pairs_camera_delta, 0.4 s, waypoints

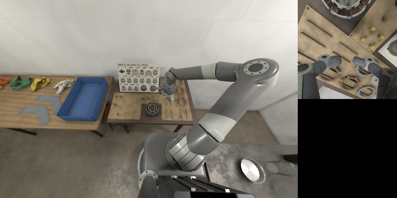R 155 -20 915, -2 52 86, -54 -72 42, 24, tips 0 -25 158, 30 124 157, 0 22 161, -30 124 157. Camera 875, 0 -55 -84

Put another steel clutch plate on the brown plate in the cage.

position x=+40 y=-61 z=+80 rotation rx=-2.3 ry=+18.6 rz=+27.2 grip=-1 thumb thumb_x=+0 thumb_y=+0 thumb_z=+0 index index_x=+0 index_y=+0 index_z=+0 middle middle_x=+0 middle_y=+0 middle_z=+0 ring ring_x=+0 ring_y=+1 ring_z=+0
